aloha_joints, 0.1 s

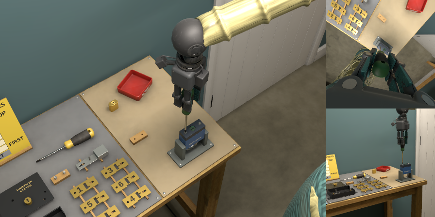R joints 136 3 71 104 -47 -69 47, 513 239 294, 2 -1 -100, 62 -79 2, 31. Torso joints 611. Camera -180 530 1262, 57 -18 -80, -31 -95 0
[2.365, 0.044, 1.244, 1.817, -0.829, -1.211, 0.829, 0.28, 0.611]

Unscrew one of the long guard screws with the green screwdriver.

[2.261, 0.073, 1.332, 1.817, -0.921, -1.288, 0.398, 0.15, 0.612]
